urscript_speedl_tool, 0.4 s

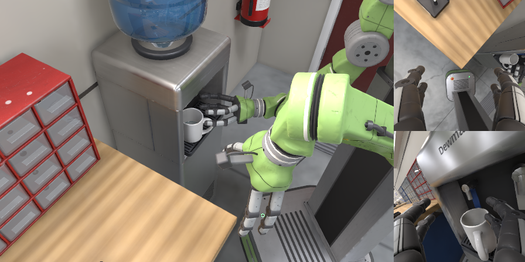R 36 722 731, -99 -5 -9, -10 35 93, 106, tips 19 -62 147, 18 59 147, -18 59 147, -18 -60 147. L 89 508 311, -22 96 15, -15 -19 97, 126, tips 18 74 147, 18 -74 147, -18 -74 147, -18 74 147. Camera 1546, 1 75 66, 100 -1 0

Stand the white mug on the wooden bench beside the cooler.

speedl(in_tool([-0.058, 0.055, 0.003, -0.47, -0.42, -0.37]), a=5) # right
rq_move(48) # right
set_thumb([0.000, 0.001, -0.002]) # right
set_index([0.000, 0.000, 0.001]) # right
set_middle([0.000, -0.001, 0.001]) # right
set_ring([0.000, -0.001, 0.001]) # right
speedl(in_tool([0.001, 0.001, 0.000, 0.00, 0.00, 0.00]), a=5) # left
rq_move(0) # left
set_thumb([0.000, 0.000, 0.000]) # left
set_index([0.000, 0.000, 0.000]) # left
set_middle([0.000, 0.000, 0.000]) # left
set_ring([0.000, 0.000, 0.000]) # left
